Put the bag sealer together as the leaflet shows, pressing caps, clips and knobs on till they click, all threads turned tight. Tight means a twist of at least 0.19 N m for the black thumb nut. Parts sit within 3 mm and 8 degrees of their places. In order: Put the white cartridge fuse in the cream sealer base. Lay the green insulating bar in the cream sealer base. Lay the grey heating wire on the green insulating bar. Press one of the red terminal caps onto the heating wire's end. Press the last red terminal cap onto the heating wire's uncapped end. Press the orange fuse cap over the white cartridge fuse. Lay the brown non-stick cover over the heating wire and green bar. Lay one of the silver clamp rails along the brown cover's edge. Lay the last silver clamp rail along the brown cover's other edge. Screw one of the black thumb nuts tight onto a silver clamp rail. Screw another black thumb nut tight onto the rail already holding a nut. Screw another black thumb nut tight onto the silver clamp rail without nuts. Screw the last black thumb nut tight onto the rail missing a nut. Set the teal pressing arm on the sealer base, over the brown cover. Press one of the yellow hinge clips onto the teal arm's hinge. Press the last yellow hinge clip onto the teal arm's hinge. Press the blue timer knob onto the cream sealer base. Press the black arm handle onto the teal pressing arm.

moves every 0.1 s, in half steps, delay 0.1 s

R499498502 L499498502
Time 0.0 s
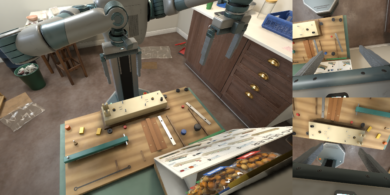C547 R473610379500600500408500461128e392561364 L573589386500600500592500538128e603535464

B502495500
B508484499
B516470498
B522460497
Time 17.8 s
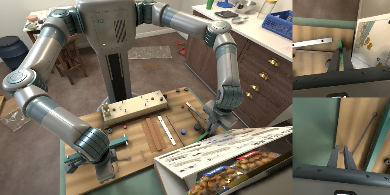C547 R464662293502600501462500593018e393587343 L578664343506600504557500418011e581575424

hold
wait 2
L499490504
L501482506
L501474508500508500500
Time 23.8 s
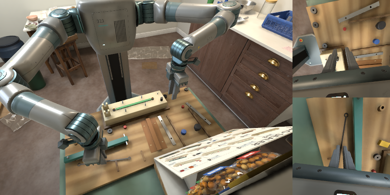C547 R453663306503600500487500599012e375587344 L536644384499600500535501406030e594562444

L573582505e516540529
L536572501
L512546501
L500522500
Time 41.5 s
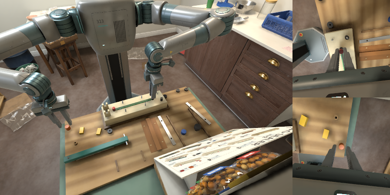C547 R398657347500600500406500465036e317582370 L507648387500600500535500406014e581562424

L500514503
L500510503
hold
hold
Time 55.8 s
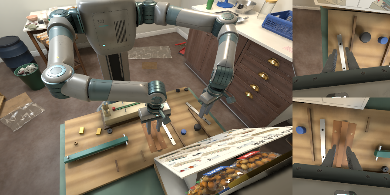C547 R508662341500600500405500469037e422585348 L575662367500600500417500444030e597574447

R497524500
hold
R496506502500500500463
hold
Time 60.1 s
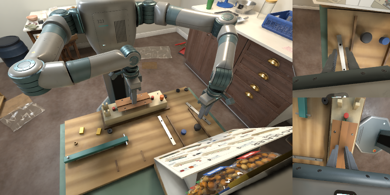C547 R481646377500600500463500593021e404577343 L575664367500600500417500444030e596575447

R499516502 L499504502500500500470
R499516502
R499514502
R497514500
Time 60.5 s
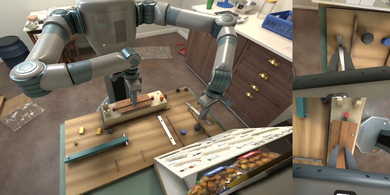C547 R481649377499600500463500593021e404579343 L575666367500600500417500444015e596576446

R497514500
R497510500
hold
hold
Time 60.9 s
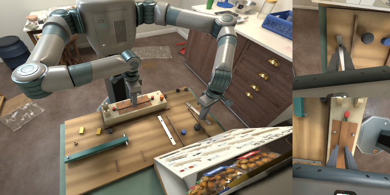C547 R481652377500600500463500593021e404581343 L575666367500600500417500444015e596576447

hold
R498500503500500500511
hold
hold
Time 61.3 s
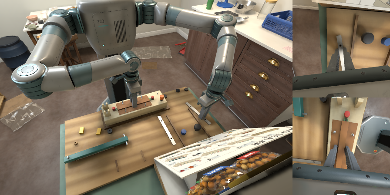C547 R481652377500600500463500593032e404581343 L575666367500600500417500444015e596576447

R497498500
R498488499 L497488500
R497474498 L497472500
R489460478 L497442500
R473452444 L496408502e500458503
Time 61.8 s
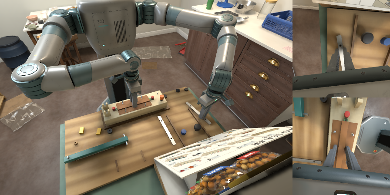C547 R481651377500600500463500593032e404580343 L575665367500600500417500444015e596575447

R458454407 L477388505500492500500e501446508
R448464380 L441390514500476500500e497446500
R441478368 L403408522500460500500e491452489
R443486366 L377430528502448501500e485460477
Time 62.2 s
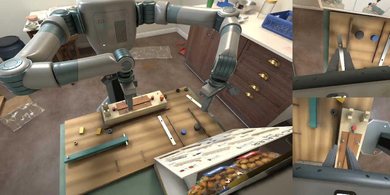C547 R476643363500600500463500593032e393575342 L572648368500600499421499439015e597567449

R452492385 L362448532502442501500e478466465
R464494416 L354462537502438501500e474472457
R479496451 L350470539502436501500e466474447
R489498478 L349478537502434501500e461472441
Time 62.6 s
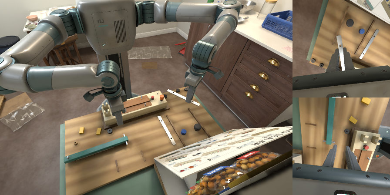C547 R467642342500600501463499593032e382574342 L549637373501600499446500416015e594560445

L347480536502434501500
L347484536500434503500
L347488536500434503500
L349490537500434503500
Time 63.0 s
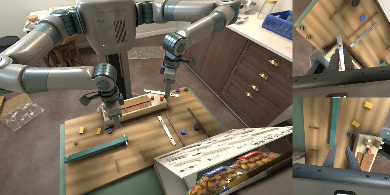C547 R466642338500600500463500593032e381574342 L522634379501600499484499401015e586554433

L353490535502436501500e416474414
L364492533502440501500e412470420
L390506527502452501500
L430528519500468503500
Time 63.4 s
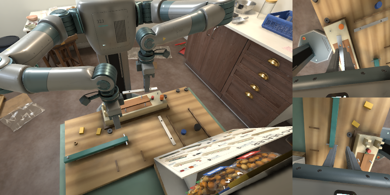C547 R466642338500600500463500593032e381574342 L496632385501600500523499403015e572549418

L465546512500484503500
L489554505
L498548503499498502500
L500534503
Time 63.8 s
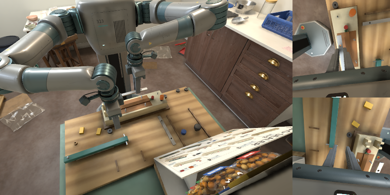C547 R466642338500600500463500593032e381574342 L486639387500600500537500407015e565552411

L499522502
L499514502
L499512502
L500510503
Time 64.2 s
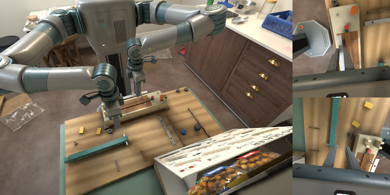C547 R466642339500600500463500593032e381574342 L486644387500600500537500407015e565556411

L500508503
hold
hold
hold
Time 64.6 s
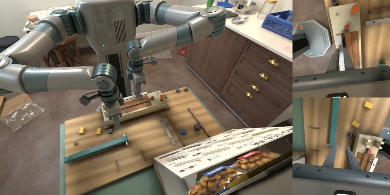C547 R466642338500600500463500593032e381574342 L486646387500600500537500407015e565557410

hold
hold
R502498504 L502498501
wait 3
L500498503
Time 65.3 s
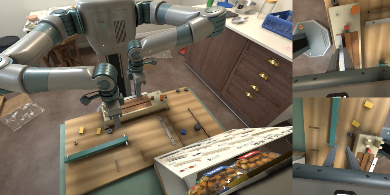C547 R466642339500600500463500593032e381574342 L486646387500600500537500407015e565557410

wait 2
L500500503
L500502503
L500508503
L500512503
L499516502
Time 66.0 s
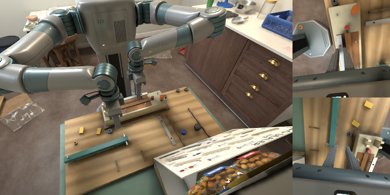C547 R466642339500600500463500593032e381574342 L487647387500600500537500407015e565558410

L499518502
L499520502
L500522503
hold
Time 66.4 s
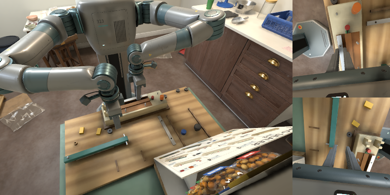C547 R466642339500600500463500593032e381574342 L486651387500600500537500407015e565560410

L500506503
hold
hold
R502498501 L499500502500500500510
L499500502500500500503
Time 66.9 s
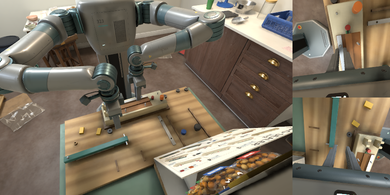C547 R466642339500600500463500593032e381574342 L487652387500600500537500407015e565561410

L505500503
L517496504
L527490514e522486521
L538480519e532482530
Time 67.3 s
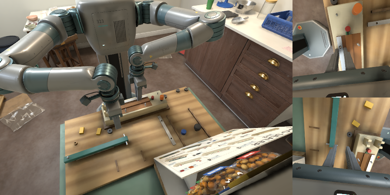C547 R466642338500600500463500593032e381574342 L488652388500600500537500407018e566562410

R507498505500502500500 L538470519500498500522
R523500506500504500500 L531464515
R549506510500514500500 L534464517500492500500
R580510512500532500500 L555472526500482500500
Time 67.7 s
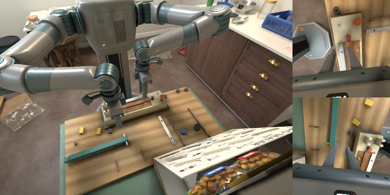C547 R469642339500600500464500593032e383574342 L494647391500600500538500407040e572558416

R608514517500556500500 L585484543500468500500
R630516521498580499500 L613492555500456500500
R639518522497598500500 L629500564500450500500e594502627
R639520522497610500500 L634508567501446498500
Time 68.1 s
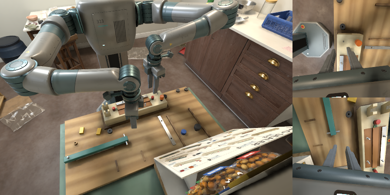C547 R488645342500600501501499600032e400576342 L510644398500600499556500417040e583556429

R633526520498616499500 L632516566501446498500
R625534517498620499500 L630524565501446498500
R612544515498614499500 L624538561501450498500
R596554514497600498500 L612552557501456498500
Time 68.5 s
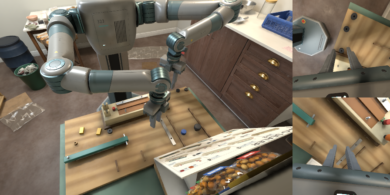C547 R512650345499600501567500575032e425579348 L534648410500600499580500441040e599559455

R569558510497576498500 L585558543501466498500e529538594
R541552504497546498500 L549554527501478498500
R516536502498522499500 L521538512
R503520500500508497500 L505520503
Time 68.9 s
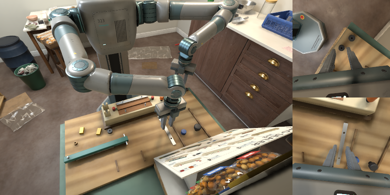C547 R524660347499600500592501540032e439585355 L549658417499600500591501458040e605566475

hold
hold
hold
hold
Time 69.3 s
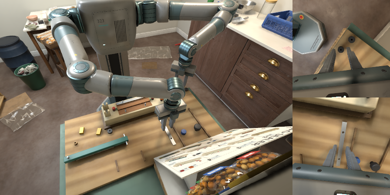C547 R525662347500600500593500538032e440587356 L549660417500600500591500458040e606568475

hold
R496498499 L496498499
R493496500
L494498501
hold
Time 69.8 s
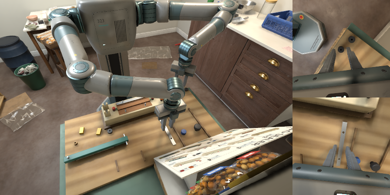C547 R524662347500600500592500538032e440587355 L549660417500600500591500458040e606568475

hold
R499498502
hold
R499504502
R497514500
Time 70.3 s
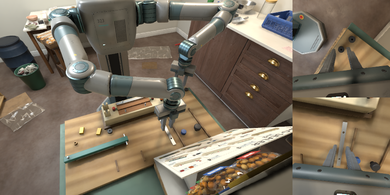C547 R524661347500600500592500538032e439587355 L549660417500600500591500458040e606568475

R496522502
R496524502
R499518502
hold
